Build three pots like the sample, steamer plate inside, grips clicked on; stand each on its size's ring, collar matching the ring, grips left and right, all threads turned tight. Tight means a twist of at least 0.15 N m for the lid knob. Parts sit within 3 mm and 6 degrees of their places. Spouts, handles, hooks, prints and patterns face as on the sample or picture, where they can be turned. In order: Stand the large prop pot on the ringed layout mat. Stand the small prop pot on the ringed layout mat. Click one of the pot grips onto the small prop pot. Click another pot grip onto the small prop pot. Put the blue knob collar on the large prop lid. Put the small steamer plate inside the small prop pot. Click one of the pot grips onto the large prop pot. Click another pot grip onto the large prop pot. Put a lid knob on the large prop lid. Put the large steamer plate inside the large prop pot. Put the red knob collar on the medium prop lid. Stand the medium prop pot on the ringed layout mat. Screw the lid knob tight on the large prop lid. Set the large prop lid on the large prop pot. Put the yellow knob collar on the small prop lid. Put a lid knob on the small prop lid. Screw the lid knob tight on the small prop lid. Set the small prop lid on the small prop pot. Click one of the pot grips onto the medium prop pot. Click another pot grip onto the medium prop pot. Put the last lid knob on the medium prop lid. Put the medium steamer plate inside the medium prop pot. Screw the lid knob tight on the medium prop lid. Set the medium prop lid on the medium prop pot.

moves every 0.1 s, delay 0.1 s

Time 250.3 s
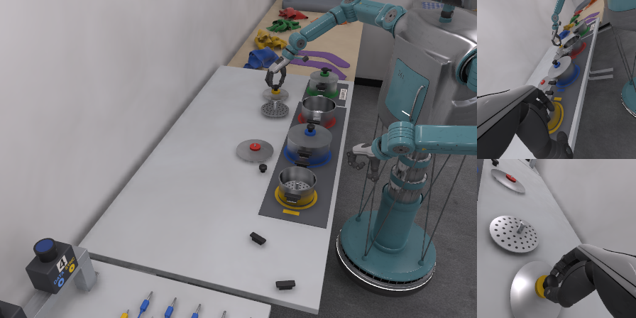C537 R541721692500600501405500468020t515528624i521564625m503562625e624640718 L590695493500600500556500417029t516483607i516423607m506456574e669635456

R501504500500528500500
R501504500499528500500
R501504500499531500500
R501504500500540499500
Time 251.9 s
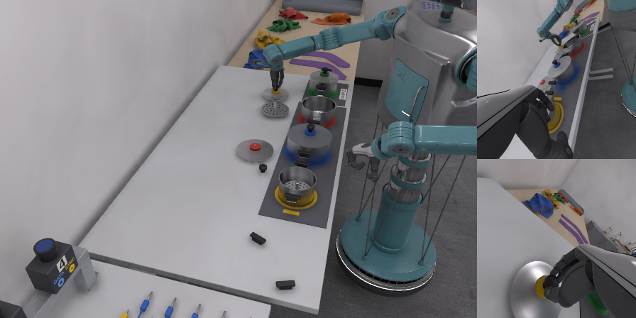C537 R541721692499600500544500590020t515528624i521564625m503561625e599664691 L590695494500600500556500417029t516483607i516423607m506456574e669636456

hold
Rt502516495i500489497m501494498
R500503499500498499500t500504499i500497499m500499499
R500503499500496499500t500499500i500501500m500501500
R499502499t500499500i499501500m500501500
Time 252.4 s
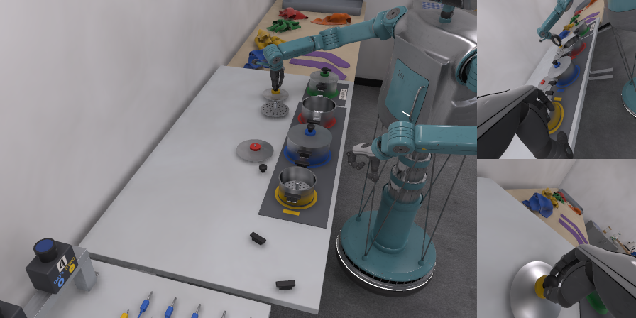C537 R541721692500600500544500590021t515527624i521564625m504562625e599664691 L590695494500600500556500417029t516483607i516423607m506456574e669635456

R499501499500497500500t500498500i500502500m500502500
R499500498500493501500t500498500i500502500m500503500
R500500499499484501500t500494500i500507500m500510500
R500499500500469500500i500508500m500510500
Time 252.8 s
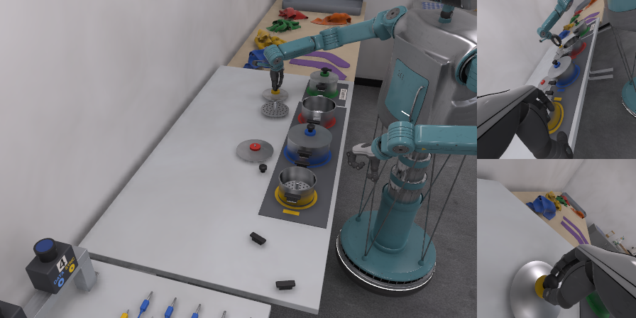C537 R541721692500600501537499593026t515525624i521567625m504564625e599664692 L590695494500600500556500417029t516483607i516423607m506456574e669636456

R500500500500456500500t500497500i500505500m500506500
R500500500500450500500i500501500
R500500500500449500500
R501500500500449499500
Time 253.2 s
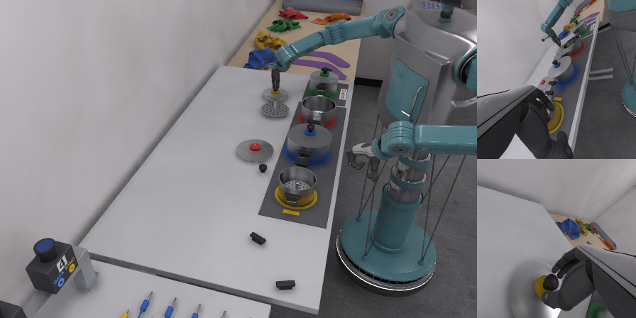C537 R541721692500600500481499598038t515520624i521574625m503573625e608660703 L590695494500600500556500417029t516483607i516423607m506456574e669635456

R501500500499449499500m501500500
R500500500499449500500
R500500500499450500500
R500500501499451500500
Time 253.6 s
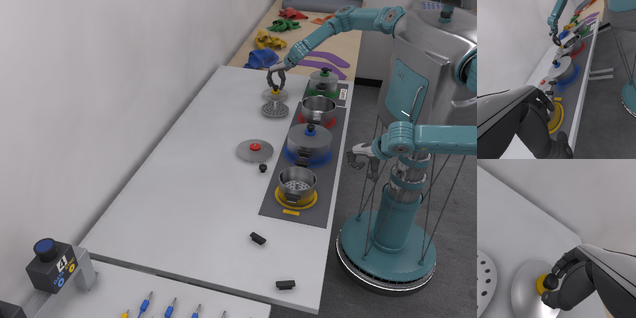C537 R541721692500600501420500559038t515520624i521574625m504573625e619648714 L590695494500600500556500417029t516483607i516423607m506456574e669635456

R500500501499454500500
R499499501499462500500
R498499501499470501500
R499499501500473501500
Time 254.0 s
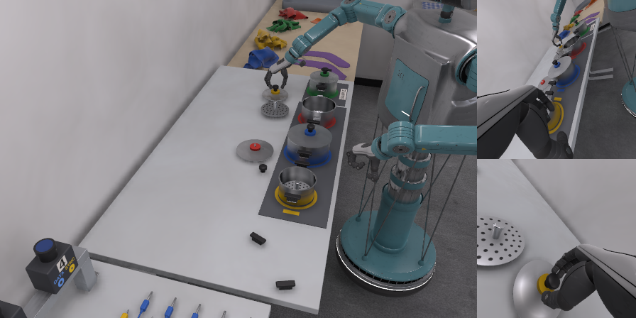C537 R542721691501600500400501498038t515520624i521574625m504573625e625640718 L590695494500600500556500417029t516483607i516423607m506456574e669636456

R499500501500477500500
R499500501500487500500
hold
R500500499500499500500
